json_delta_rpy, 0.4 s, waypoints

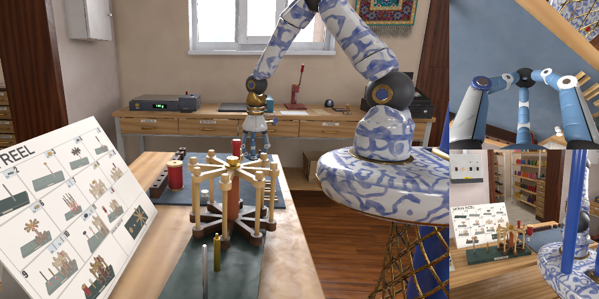R 397 -244 70, 1 -1 -100, -7 100 -1, 24, tips 0 -17 145, 19 10 146, -19 10 146. Base. Camera 425 841 405, 7 -96 -28, -100 -7 0

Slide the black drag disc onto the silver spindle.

{"arm": {"position": {"x": 19.4, "y": 121.6, "z": 83.7}, "rotation": {"roll": 0.4, "pitch": 0.0, "yaw": 0.0}, "grip": 0.07, "thumb": {"thumb_x": 0.0, "thumb_y": 13.4, "thumb_z": -6.5}, "index": {"index_x": -19.6, "index_y": -10.4, "index_z": -10.6}, "middle": {"middle_x": 18.3, "middle_y": -10.2, "middle_z": -10.5}}}
